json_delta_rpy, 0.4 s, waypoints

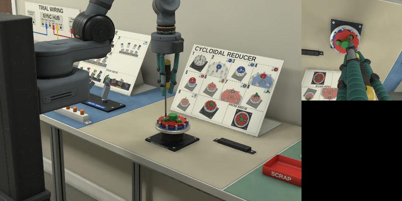R 465 -92 190, 0 -2 -100, -79 61 -1, 26. Base. Camera -650 -1079 655, 69 65 -32, 69 -72 1

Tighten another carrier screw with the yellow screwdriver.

{"arm": {"position": {"x": -4.5, "y": 1.7, "z": -0.1}, "rotation": {"roll": 0.6, "pitch": 0.4, "yaw": 54.5}, "grip": 0.00}, "base": {"forward": 0.0, "left": 0.1, "turn_left": 0.0}}
